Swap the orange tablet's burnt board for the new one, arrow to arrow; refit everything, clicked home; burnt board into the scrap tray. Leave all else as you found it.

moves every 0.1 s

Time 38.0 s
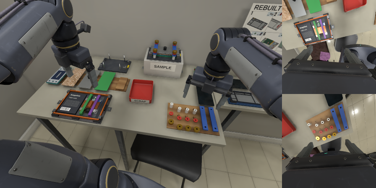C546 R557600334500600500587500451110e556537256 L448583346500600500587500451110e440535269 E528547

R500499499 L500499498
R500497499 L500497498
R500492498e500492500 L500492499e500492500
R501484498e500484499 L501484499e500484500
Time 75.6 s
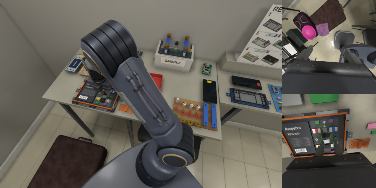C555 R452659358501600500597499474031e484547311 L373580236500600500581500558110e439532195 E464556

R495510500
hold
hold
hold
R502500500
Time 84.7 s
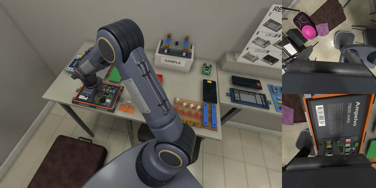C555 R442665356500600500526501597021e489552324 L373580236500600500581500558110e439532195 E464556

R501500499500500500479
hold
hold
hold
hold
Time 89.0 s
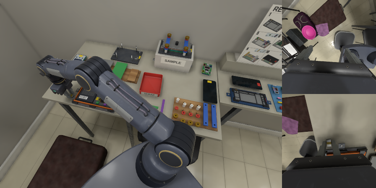C555 R401666363500600500526500597020e464581325 L373580236500600500581500558110e439532195 E464556

R512473501
R527475505
R542485508
R552494510500500500500
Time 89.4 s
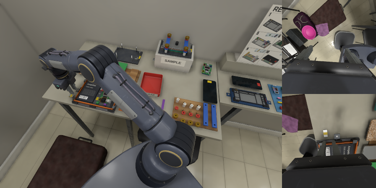C555 R410657365500600500526500597020e472569326 L373580236500600500581500558110e440532195 E464556

R552498509e529470503
R552499510
R552499510
R552502510
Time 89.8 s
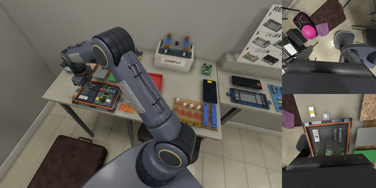C555 R431657369500600500526500597020e485558327 L373580236500600500581500558110e439532195 E464556

R547505508
R534511506
R519514503
R507511501
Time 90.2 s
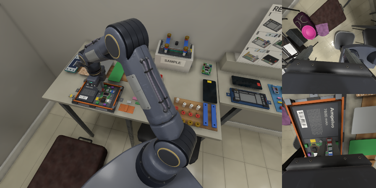C555 R445660371500600500526500597020e492555330 L373580236500600500581500558110e439532195 E464556

hold
hold
hold
R501502499
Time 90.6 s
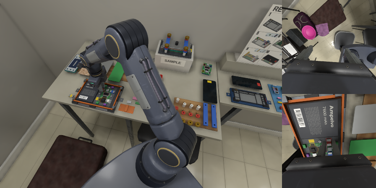C555 R446662371500600500526500597020e492555330 L373580236500600500581500558110e439532195 E464556

R501505499
R501507499
R501505500
R501503500
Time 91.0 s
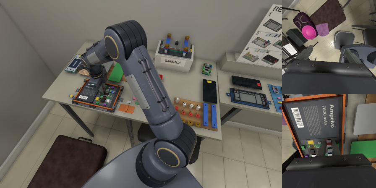C555 R446664371500600500526500597020e491556331 L373580236500600500581500558110e439532195 E464556

R501502500
hold
hold
R501499499500500500480
hold
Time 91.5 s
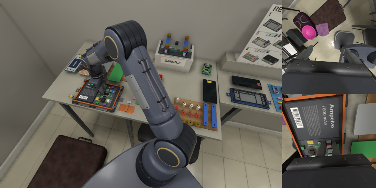C555 R446665371500600500526500597020e491556331 L373580236500600500581500558110e439532195 E464556

hold
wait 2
R501497500
R501494500
R500490500
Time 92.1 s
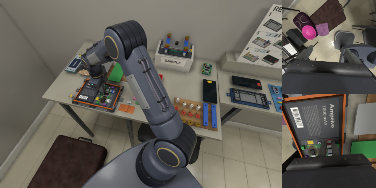C555 R446665371500600499526501597015e491556331 L373580236500600500581500558110e439532195 E464556

R500487500
R501487499
R503491498
R511489494
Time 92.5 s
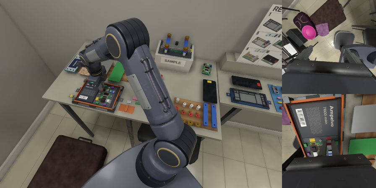C555 R446660371500600500526500597015e493554329 L373580236500600500581500558110e439532195 E464556

R522487488
R534490481
R542496475
R546499473
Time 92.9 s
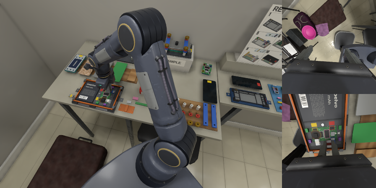C555 R460657363500600500526500597015e502546325 L373580236500600500581500558110e439532195 E464556

R547499472
R546499473
R546500473
R547500473
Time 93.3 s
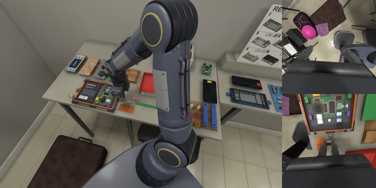C555 R479657351500600500526500597015e515539319 L373580236500600500581500558110e439532195 E464556

R546500473
R545503473
R543508474
R531517481
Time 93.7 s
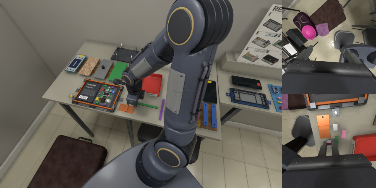C555 R496659341500600500526500597015e527535313 L373580236500600500581500558110e439532195 E464556

R518524490
R507523496
R502516499
R500509499
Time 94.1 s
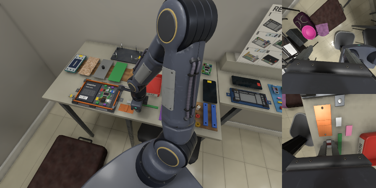C555 R499667339500600499526501597015e523537317 L373580236500600500581500558110e439532195 E464556

R501505500
R501502500
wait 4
R501501499
hold
hold
R501501499500500500510
R501501499500500500505
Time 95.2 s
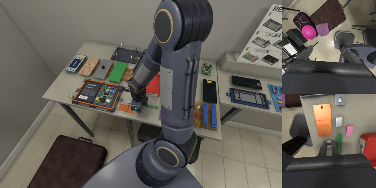C555 R499668339500600500526500597015e521538319 L373580236500600500581500558110e439532195 E464556

hold
hold
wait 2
R501500500
R501498500
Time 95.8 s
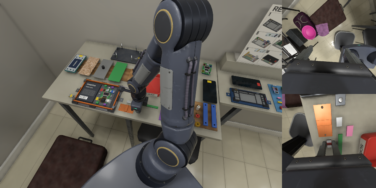C555 R499668339500600500526500597020e521538319 L373580236500600500581500558110e439532195 E464556

R501495500
R500492500
R499489500
R497481500
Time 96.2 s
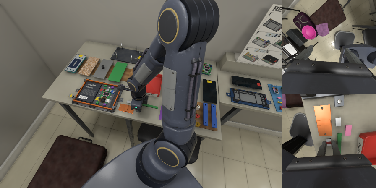C555 R498665339500600500526500597020e524536316 L373580236500600500581500558110e439532195 E464556

R491475502
R477477506e499495490
R462486510
R453494513
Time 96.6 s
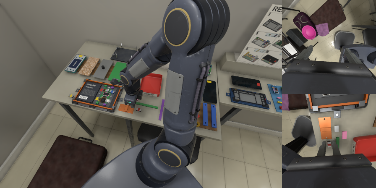C555 R492658341500600500526500597020e523535313 L373580236500600500581500558110e439532195 E464556

R451499514
R451500514
R453500513
R453502513
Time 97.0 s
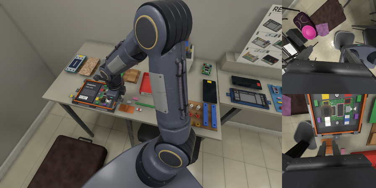C555 R470657348501600500526500597020e510539317 L373580236500600500581500558110e439532195 E464556

R456505512
R470511508
R485514504
R496511502
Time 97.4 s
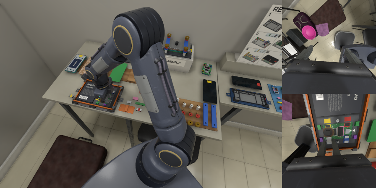C555 R456661352501600500526500597020e499545321 L373580236500600500581500558110e439532195 E464556

hold
hold
hold
hold
R501502499
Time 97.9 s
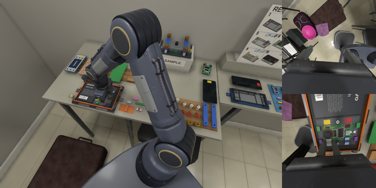C555 R456662352500600500526500597020e498545322 L373580236500600500581500558110e439532195 E464556

R501505499
R501506500
R501505500
R501503500
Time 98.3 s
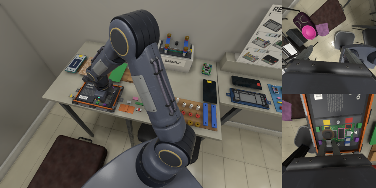C555 R456665352500600500526500597020e497546323 L373580236500600500581500558110e439532195 E464556

R501502499
hold
hold
R501500499500500500480
hold
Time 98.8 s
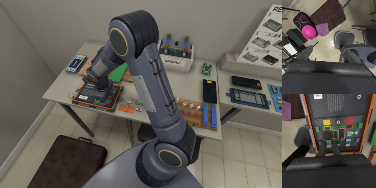C555 R456665352500600500526500597020e497547323 L373580236500600500581500558110e439532195 E464556

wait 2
R501499500
R501497500
R501494500
R501491500
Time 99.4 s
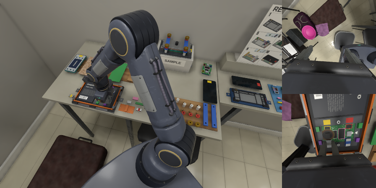C555 R456665352500600500526500597015e497546322 L373580236500600500581500558110e439532195 E464556

R501487500
R501486499
R502491500
R510489505
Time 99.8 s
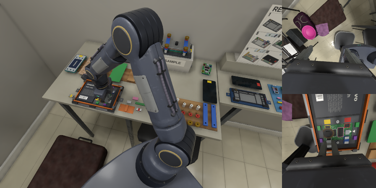C555 R456661352500600500526500597015e499544321 L373580236500600500581500558110e439532195 E464556

R522486511
R535490517
R543497521
R546504523
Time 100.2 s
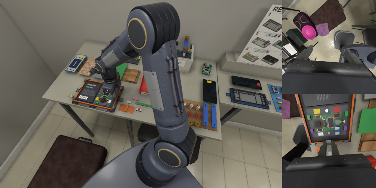C555 R468657358500600500526500597015e509542322 L373580236500600500581500558110e439532195 E464556

R543508521
R531517515
R518524508
R506522502
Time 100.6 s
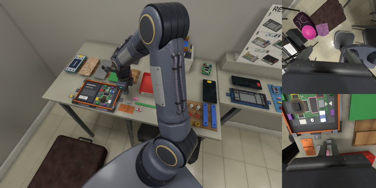C555 R481663365500600499526501597015e513544327 L373580236500600500581500558110e439532195 E464556

R502515500
R501509499
R501506499
hold
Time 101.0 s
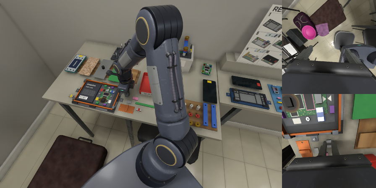C555 R482668365500600500526500597015e511546330 L373580236500600500581500558110e439532195 E464556

hold
R500500499500500501510
R500500499500500501505
hold
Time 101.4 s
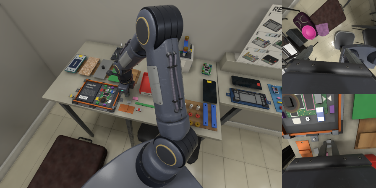C555 R482668365500600500526500597015e512546330 L373580236500600500581500558110e439532195 E464556

hold
hold
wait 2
R501498501
R501495501
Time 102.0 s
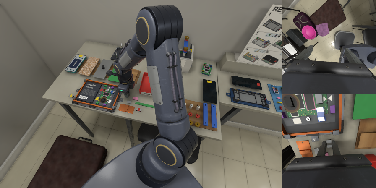C555 R482668365500600500526500597020e512546330 L373580236500600500581500558110e439532195 E464556

R500492500
R499489499
R497481499
R493475500e502491487
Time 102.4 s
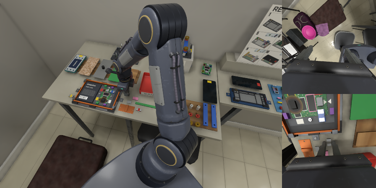C555 R481664365500600500526500597020e514544327 L373580236500600500581500558110e439532195 E464556

R478478502e492496490
R464485504
R456496504
R457504504
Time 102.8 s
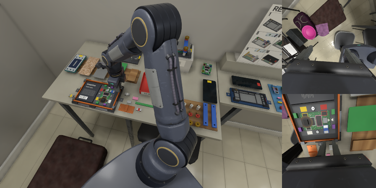C555 R469657367500600500526500597020e508544326 L373580236500600500581500558110e439532195 E464556

R470511502
R486514501
R497510500
hold
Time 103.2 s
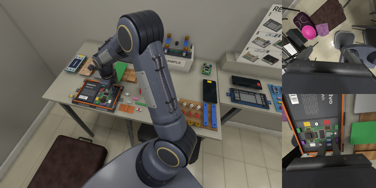C555 R460662367500600500526500597020e501549328 L373580236500600500581500558110e439532195 E464556

hold
R501499500
hold
R500502500
R500505500
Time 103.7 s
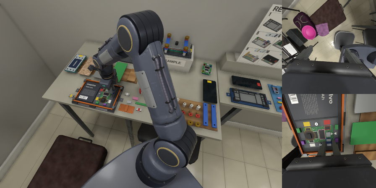C555 R460662368500600500526500597020e501549328 L373580236500600500581500558110e439532195 E464556

R501506500
R501505499
R501504499
hold
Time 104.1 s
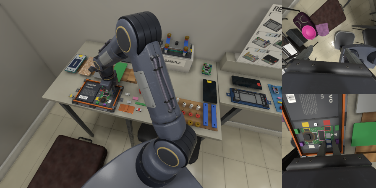C555 R460665367500600500526500597020e500550329 L373580236500600500581500558110e439532195 E464556

hold
R501500500500500500480
hold
hold
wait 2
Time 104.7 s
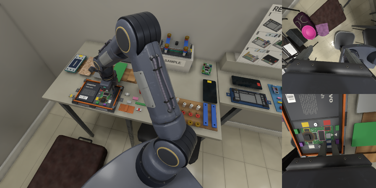C555 R460665368500600500526500597015e499550329 L373580236500600500581500558110e439532195 E464556

R501500500
R501499500
R501497500
R501494500
R501490500
R501487500
R501485500
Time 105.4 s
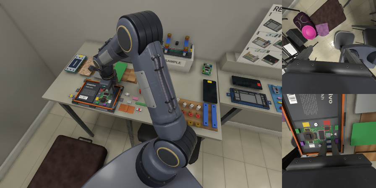C555 R460662368500600500526500597015e501549328 L373580236500600500581500558110e439532195 E464556

R502490500
R509489502
R519487505
R532490509
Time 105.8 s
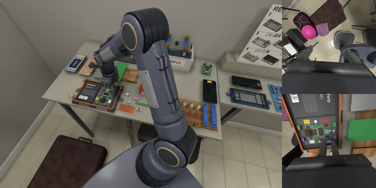C555 R463658369500600500526500597015e505546327 L373580236500600500581500558110e439532195 E464556

R541496512
R544505512
R540511512
R528518508
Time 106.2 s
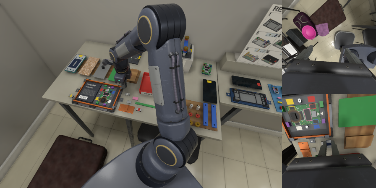C555 R480659373499600500526501597015e514545329 L373580236500600500581500558110e439532195 E464556

R514522504
R504520500
R501514499
R500508499
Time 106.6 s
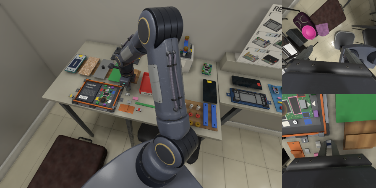C555 R483667374500600500526500597015e513548333 L373580236500600500581500558110e439532195 E464556

R500505499
R500502499
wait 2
R501500499500500500510
R501500499500500500505
hold
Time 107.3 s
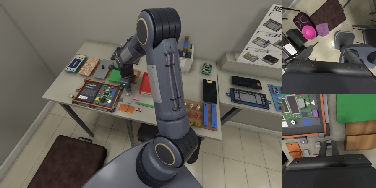C555 R483668374500600500526500597015e512549333 L373580236500600500581500558110e439532195 E464556

hold
hold
hold
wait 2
R501499500
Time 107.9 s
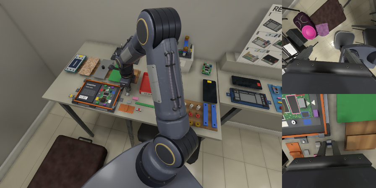C555 R483668374500600500526500597020e512549333 L373580236500600500581500558110e439532195 E464556

R501496500
R501493500
R500490500
R498485499500500500540
